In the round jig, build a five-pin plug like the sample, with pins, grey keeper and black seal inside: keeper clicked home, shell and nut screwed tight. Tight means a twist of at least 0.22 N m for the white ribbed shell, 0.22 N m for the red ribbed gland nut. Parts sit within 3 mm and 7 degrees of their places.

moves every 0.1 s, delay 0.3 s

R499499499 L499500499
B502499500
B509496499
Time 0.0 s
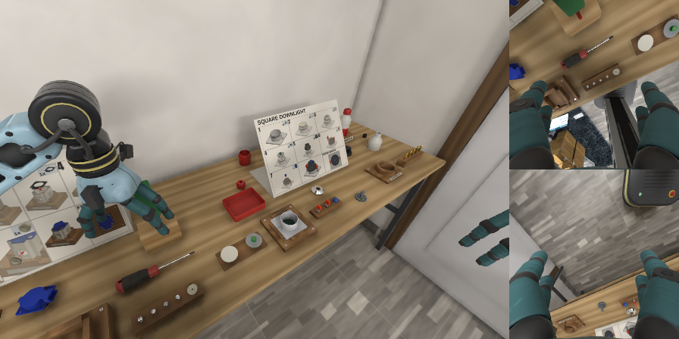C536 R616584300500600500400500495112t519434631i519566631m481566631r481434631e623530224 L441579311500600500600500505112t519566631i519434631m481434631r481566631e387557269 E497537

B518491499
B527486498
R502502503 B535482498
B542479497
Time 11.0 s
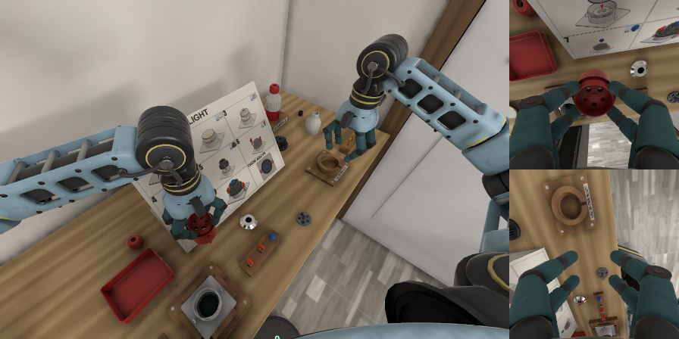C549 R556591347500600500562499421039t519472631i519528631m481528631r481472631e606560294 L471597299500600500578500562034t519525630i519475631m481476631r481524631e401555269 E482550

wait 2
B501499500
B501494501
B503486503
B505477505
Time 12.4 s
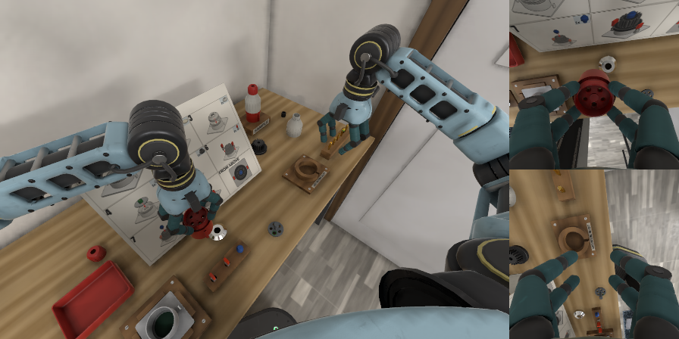C550 R555591349501600500563499422039t519472631i519528631m481528631r481472631e602560294 L470597298500600500577500563034t519525630i519475631m481476631r481524631e399555267 E481550

Li501516495m501515496r501485496 B513438512
Li501516495m501515496r501485496 B512440512
Li501516495m501515495r501485495 B511444511
Li501516495m501515495r501485495 B510450509
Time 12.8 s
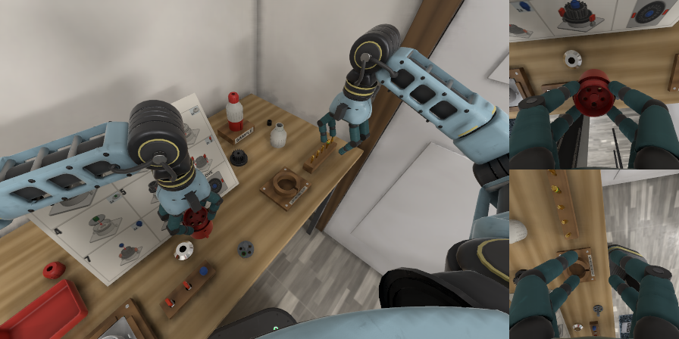C550 R554591348500600500563499422039t519472631i519528631m481528631r481472631e602560294 L470597298500600500577500563034t519525630i519475631m481476631r481524631e398554266 E481550

Li501516495m501515495r501485495 B509457508
Li501516495m501515496r501485496 B508465507
Li501516495m501515496r501485496 B506473505
Li501516495m501515496r501485496 B504482503
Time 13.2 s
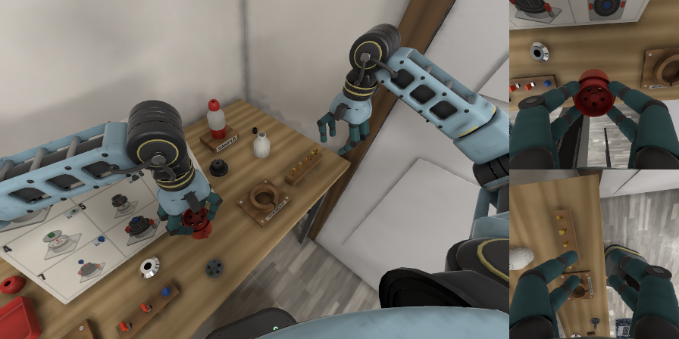C550 R554591348500600500563499422039t519472631i519528631m481528631r481472631e602560295 L469597298500600500577500563034t519525631i519475631m481476631r481524631e398554266 E481550

Li501516495m501515496r501485496
Li501516495m501515495r501485495
Li501516495m501515495r501485495
Li501516495m501515495r501485495
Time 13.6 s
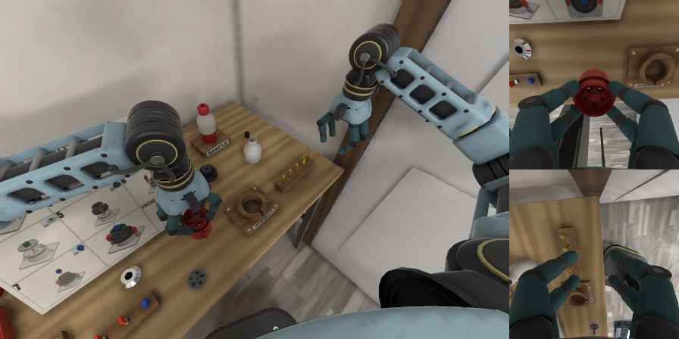C550 R554591348500600500563499422039t519472631i519528631m481528631r481472631e603560296 L469597298500600500577500563034t519525631i519475631m481476631r481524631e399554266 E481550

Li502516495m502515496r502485496
Li502516495m502515496r502485496
Li502516495m502515496r502485496
Li502516495m502515496r502485496
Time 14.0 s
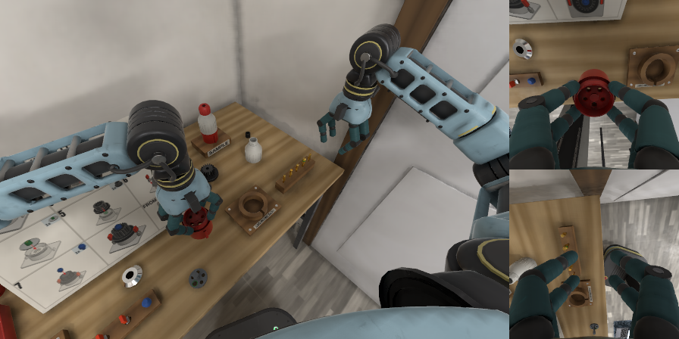C550 R555591348501600500563499422039t519472631i519528631m481528631r481472631e605560296 L470597298500600500577500563034t519525631i519475631m481476631r481524631e401555268 E481550

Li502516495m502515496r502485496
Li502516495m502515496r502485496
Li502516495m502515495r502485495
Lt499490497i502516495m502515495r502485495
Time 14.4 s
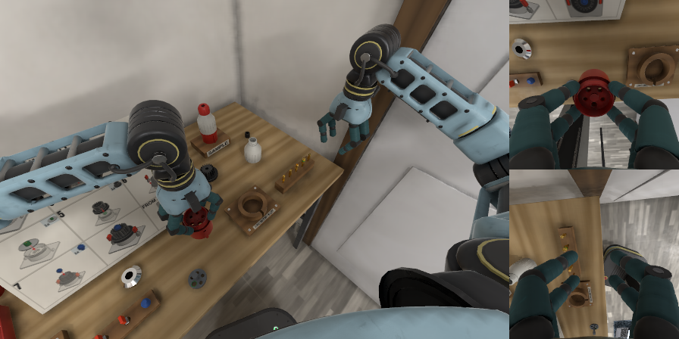C550 R554591348501600500563499422039t519472631i519528631m481528631r481472631e605560296 L470597298500600500577500563034t519525631i519475631m481476631r481524631e401554268 E481550

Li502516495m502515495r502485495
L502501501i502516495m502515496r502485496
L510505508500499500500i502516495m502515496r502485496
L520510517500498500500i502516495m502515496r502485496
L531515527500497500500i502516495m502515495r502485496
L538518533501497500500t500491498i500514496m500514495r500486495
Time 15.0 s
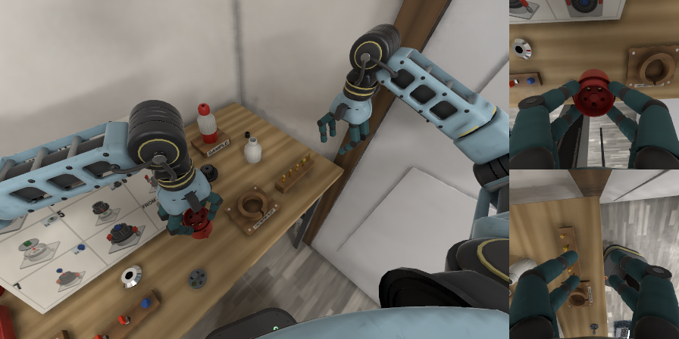C550 R554591348500600500563499422039t519472631i519528631m481528631r481472631e605560296 L470597298500600500577500563034t519525630i519475631m481475631r481524631e401555268 E481550

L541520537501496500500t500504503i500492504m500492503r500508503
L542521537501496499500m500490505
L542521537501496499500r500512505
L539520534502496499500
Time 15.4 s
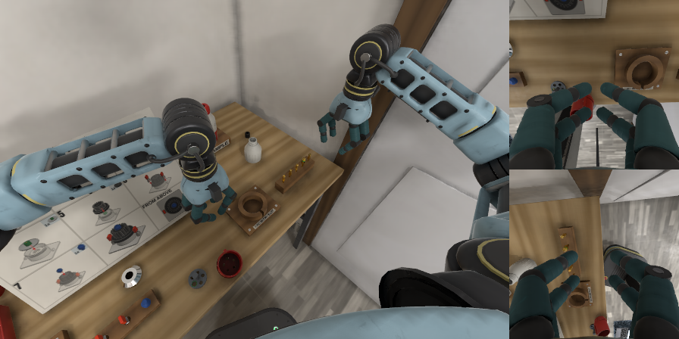C550 R554591348501600500563499422039t519472631i519528631m481528631r481472631e605560296 L479601306500600499576501566008t518514628i519491626m481490626r481510627e411556274 E481550

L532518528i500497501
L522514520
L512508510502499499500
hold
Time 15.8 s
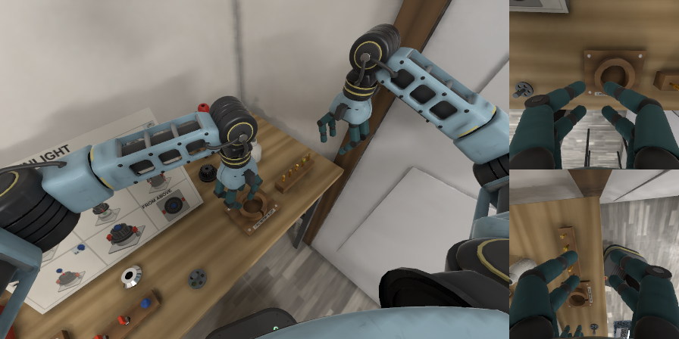C550 R554591348501600500563499422039t519472631i519528631m481528631r481472631e604560296 L493608319500600498572502569022t518519631i519481631m481481631r481519631e428557280 E481550

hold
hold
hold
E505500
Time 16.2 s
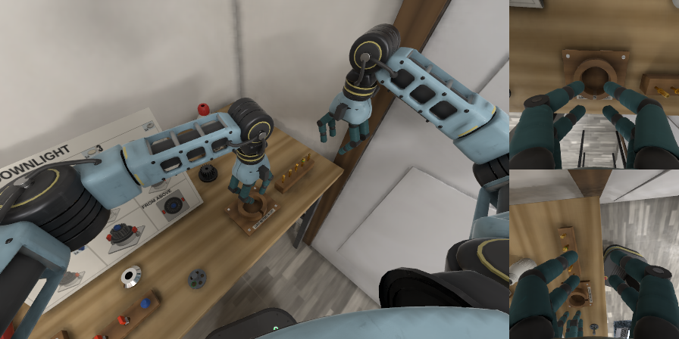C550 R554591348501600500563499422039t519472631i519528631m481528631r481472631e604560296 L498612324500600499571500570023t518519631i519480631m481481631r481520631e435558281 E481550

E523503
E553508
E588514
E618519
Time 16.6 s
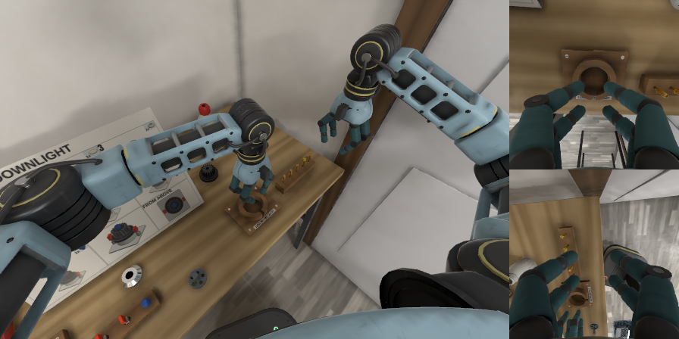C550 R555591348500600500562499422039t519472631i519528631m481528631r481472631e605560295 L500612324500600500572500570023t518519631i519480631m481481631r481520631e436558281 E482550

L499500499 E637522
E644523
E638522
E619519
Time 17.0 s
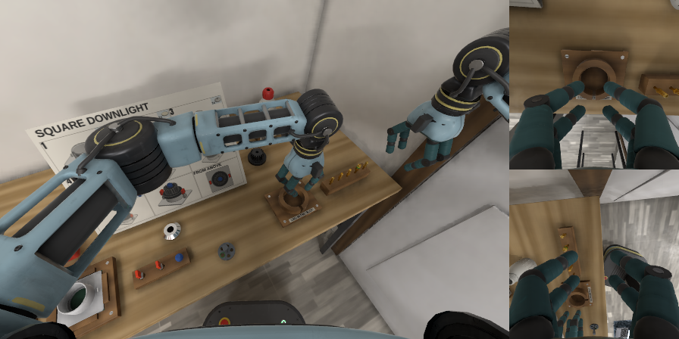C553 R595590320500600500529499404039t519472631i519528631m481528631r481472631e622558253 L535611319500600500592500539023t518519631i519480631m481481631r481520631e459557302 E503554

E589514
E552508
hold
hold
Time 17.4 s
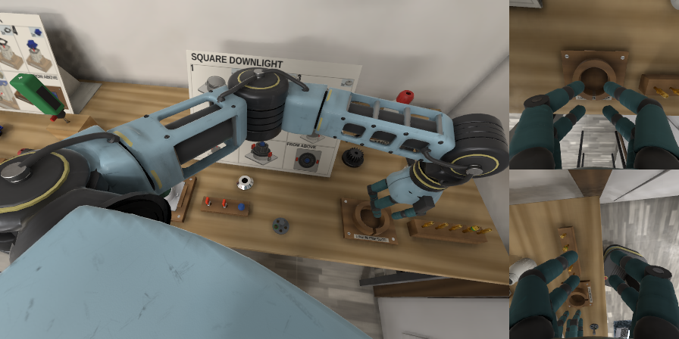C558 R629588256500600499473499404039t519472631i519528631m481528631r481472631e616557185 L577609288500600500598500483023t518519631i519480631m481481631r481520631e505555314 E536559

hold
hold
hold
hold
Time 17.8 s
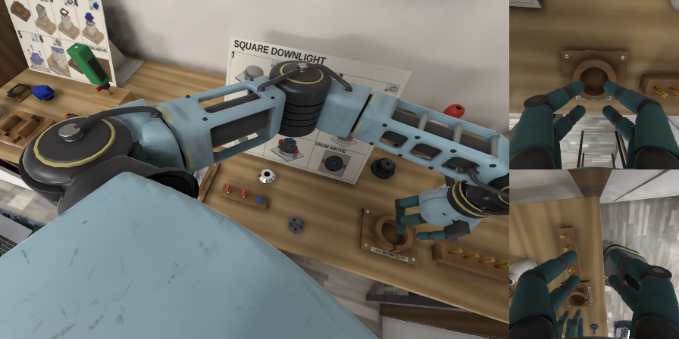C559 R632587240500600499461499408039t519472631i519528631m481528631r481472631e609556171 L584609278500600500595500470023t518519631i519480631m481481631r481520631e516555313 E543560

L497485501500502500500t500507500i500493500m500493500r500507500
L492472503500505500500t500519500i500481500m500481500r500519500
L478464511500517500500t500523500i500478500m500477500r500523500
L462466520500529500500
L448473527500540500500
L441479531500545501500
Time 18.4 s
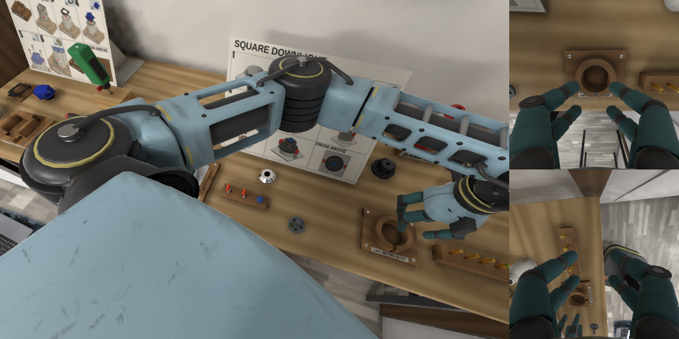C559 R631588240500600499461499408039t519472631i519528631m481528631r481472631e609556171 L583604278500600500594500467043t518530631i519471631m481471632r481529632e515553314 E543560

L438483532500548501500i500498500
L437484532500549502500
L437485532500550501500
L437485532500550501500
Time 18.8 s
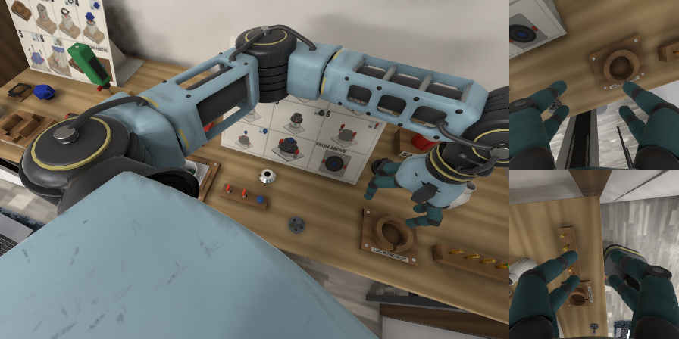C559 R632587240500600499461499408039t519472631i519528631m481528631r481472631e609556171 L567595287501600500571499429069t518543631i519458631m481457631r481543631e504550327 E543560

L438486532501549502500
L440486531501546502500
L450489526500539502500
L461491520500530502500
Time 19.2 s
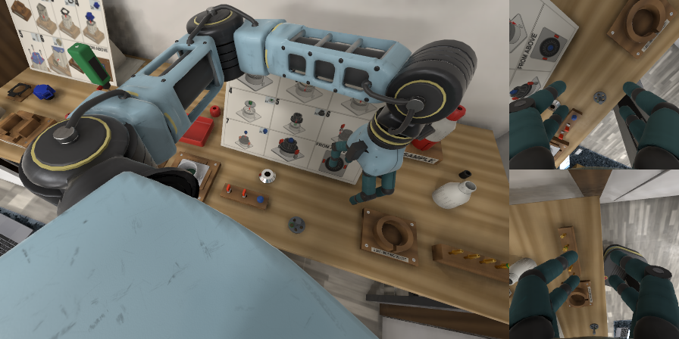C559 R632587240500600500461500408039t519472631i519528631m481528631r481472631e609556171 L546589298502600500521499402070t518543631i519457631m481457631r481543631e485548339 E543560

L477495511500518501500
L488498505500509501500
hold
hold
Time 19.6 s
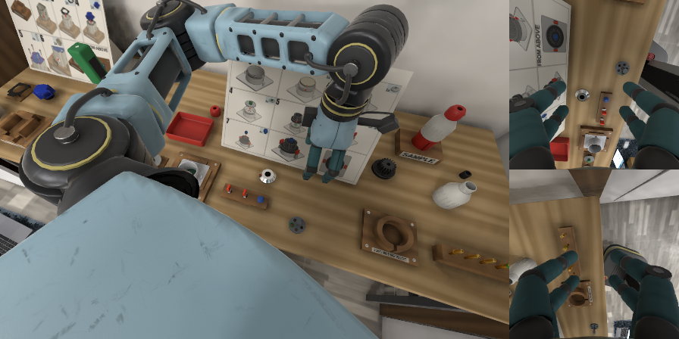C559 R632587240500600499461499408039t519472631i519528631m481528631r481472631e610556171 L531586307501600500478500402070t518543631i519457631m481457631r481543631e467548343 E543560

hold
hold
R492504487500497500500t500488500i500512500m500512500r500489500
R485510473500494500500t500482500i500518500m500518500r500482500
R476517455500490500500i500517500m500517500
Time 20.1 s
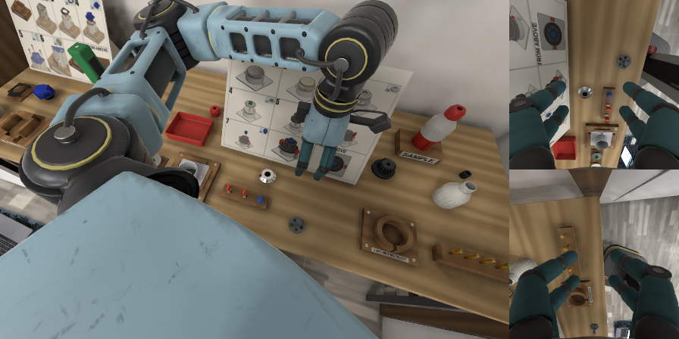C559 R632587240500600499461499408039t519472631i519528631m481528631r481472631e609556171 L529586307500600500473500404070t518543631i519457631m481457631r481543631e464547344 E543560

R469523443500487500500
R464532439500485501500
R461541441500484502500
R461553451501484504500t500499500e461453470
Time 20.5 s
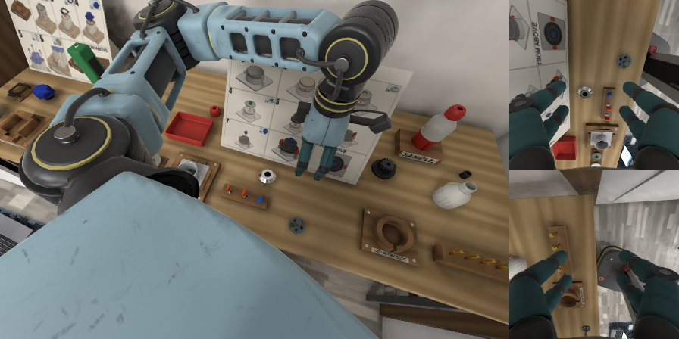C559 R628590233500600500466500406068t519458631i519541631m481541632r481459631e606552161 L529586307500600500473500404070t518543631i519457631m481457631r481543631e464547343 E543560

R463562462501485505500e477473486
R467570475501487506500e496496497
R469574485500488506500
R469576492500489506500
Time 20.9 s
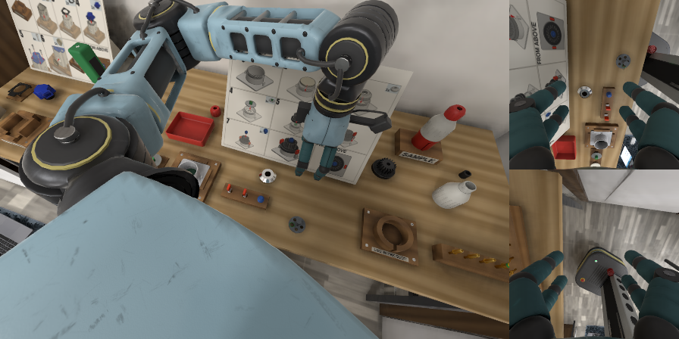C559 R616604214500600499484499401075t519454631i519546631m481546631r481454631e591531144 L529586308500600500473500404070t518543631i519457631m481457631r481543631e464548344 E543560

R467576495500489506500
R462574497500490505500
R457572498500491505500
R450568498500492504500
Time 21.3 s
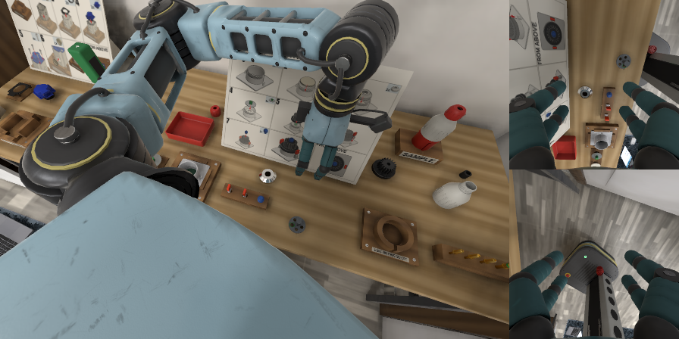C559 R606629207493600499499499400076t519454631i519546631m481546631r481454631e592533145 L529585308500600500473500404070t518543631i519457631m481457631r481543631e464547344 E543560

R445563499500492504500
R441557499500493504500
R438552499500494504500
R437547499500495503500
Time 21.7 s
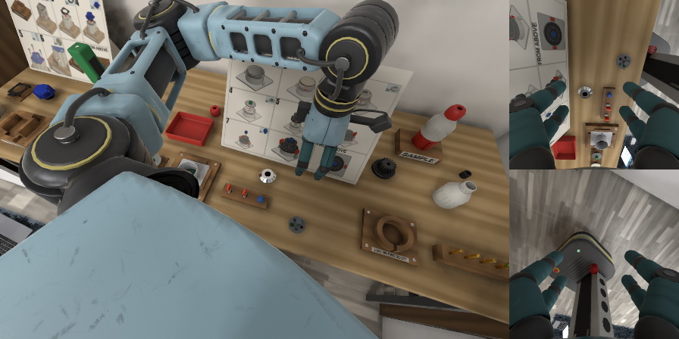C559 R592654207486599498510499401076t519454631i519546631m481546631r481454631e598549150 L529585307500600500473500404070t518543631i519457631m481457631r481543631e464547344 E543560

R438543500500495503500
R439541500499496503500
R439541500499496503500e483546518
R439541499499496503500
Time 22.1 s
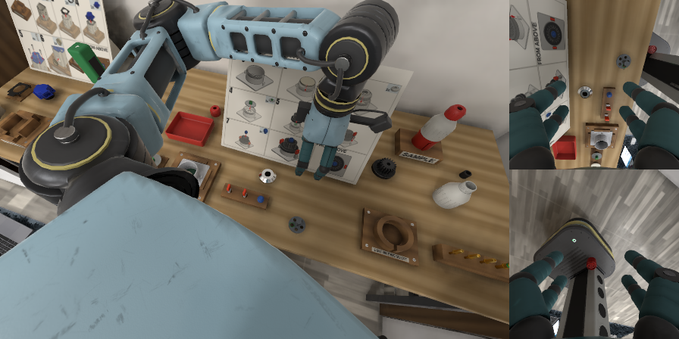C559 R572673206481598496518500402076t519454631i519546631m481546631r481454631e598566155 L529585308500600500473500404070t518543631i519457631m481457631r481543631e464547344 E543560

R440541500500496503500
R440540500500496503500
R441539500500496503500
R448534500500496502500
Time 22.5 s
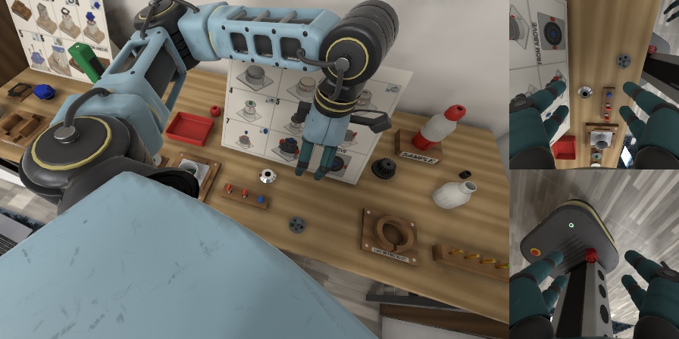C559 R551687206478597494522499403076t519454631i519546631m481546631r481454631e593583161 L529586308500600500473500404070t518543631i519457631m481457631r481543631e464548344 E543560

R459527500500497502500
R474516499
hold
hold
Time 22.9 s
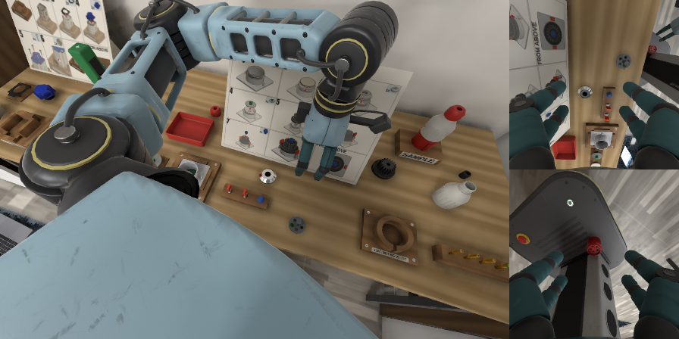C559 R532701207474596493527500404076t519454631i519546631m481546631r481454631e582597167 L529586308500600500473500404070t518543631i519457631m481457631r481543631e464548344 E543560

hold
R500500500
hold
R500502500 L499501499
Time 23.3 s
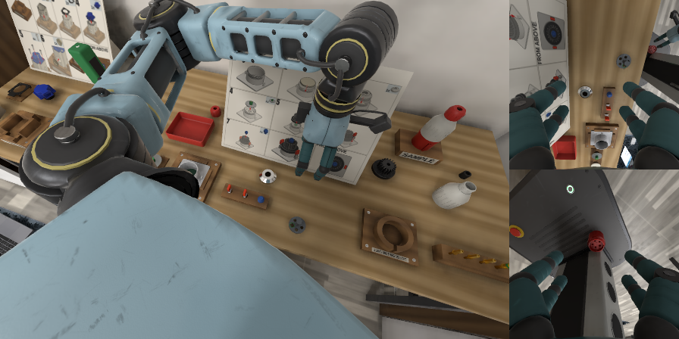C559 R525705206473596492529500404076t519454631i519546631m481546631r481454631e578601169 L529586308500600500473500404070t518543631i519457631m481457631r481543631e464548344 E543560

R500507500e501508501 L499507499e501509500
R500516500e501517501 L499515499e501518500
R500525500e500525501 L500524500e501526500
R500532499e498529503 L500531500e500529500
R499531499e498528502 L500531500e500528500
R499528499e499527501 L499528499e500527500
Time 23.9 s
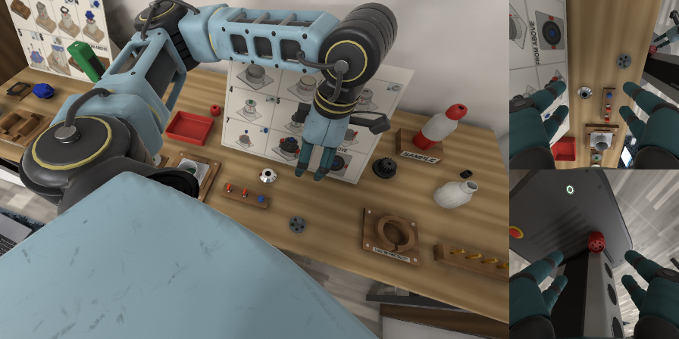C559 R526706207473596492529500404076t519454631i519546631m481546631r481454631e578601170 L529586307500600500473500404070t518543631i519457631m481457631r481543631e464548344 E543560

R499525500e500526500 L499526499e500526500
R500525500e500526500 L499525499e500526500
R500526500e500526500 L499525499e500526500
R500525500e500526500 L499525499e501526500
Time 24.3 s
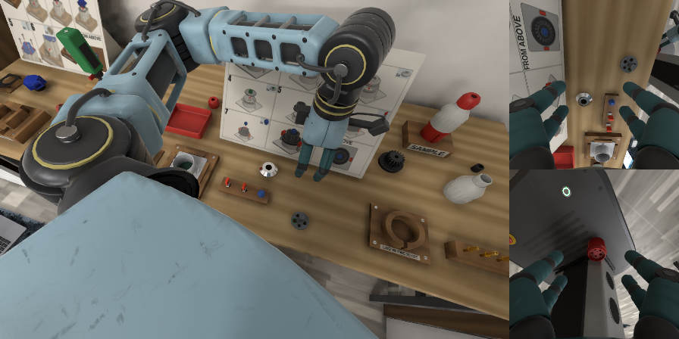C559 R525707206473596492529500404076t519454631i519546631m481546631r481454631e577601170 L530587308500600500473500404070t518543631i519457631m481457631r481543631e464549344 E543560

R500522500e502525499 L499522499e501524500
R500514499e503519498 L499514500e502519500
R500507499 L500506500e501510500
hold
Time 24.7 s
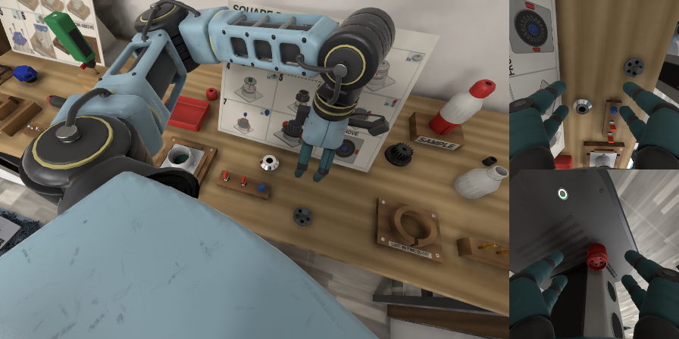C559 R526707206473596492529500404076t519454631i519546631m481546631r481454631e577601170 L529587307500600500473500404070t518543631i519457631m481457631r481543631e464549344 E543560

hold
R498502499
R491506497
R482512493
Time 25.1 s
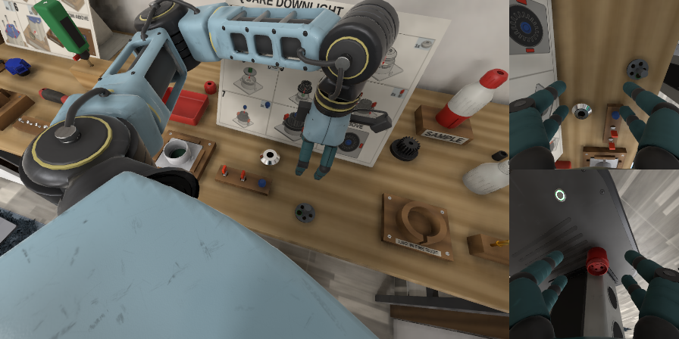C559 R526705206473596492529500404076t519454631i519546631m481546631r481454631e578600169 L530585308500600500473500404070t518543631i519457631m481457631r481543631e464548344 E543560

R475517490 L499500499
R471520488
R470522487
R471524488
